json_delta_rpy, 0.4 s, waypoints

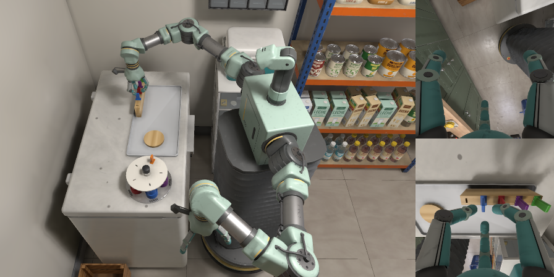R 519 -480 141, 0 0 -100, -66 -75 0, 33, tips 0 -24 146, 21 12 147, -21 12 146. L 359 361 289, 0 0 -100, 0 -100 0, 142, tips 0 82 147, 71 -41 147, -71 -41 147. Base. Camera 455 731 1275, -15 -59 -79, -98 21 3

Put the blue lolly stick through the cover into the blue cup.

{"right": {"position": {"x": 0.5, "y": 1.8, "z": 0.1}, "rotation": {"roll": 0.1, "pitch": 0.0, "yaw": -0.1}, "thumb": {"thumb_x": 0.0, "thumb_y": -0.1, "thumb_z": 0.0}, "index": {"index_x": 0.6, "index_y": 0.3, "index_z": -0.3}, "middle": {"middle_x": 0.7, "middle_y": -0.3, "middle_z": -0.2}}, "left": {"position": {"x": 0.1, "y": -0.2, "z": 0.0}, "rotation": {"roll": -0.1, "pitch": 0.0, "yaw": 0.0}}, "base": {"forward": 0.1, "left": 0.0, "turn_left": 0.0}}
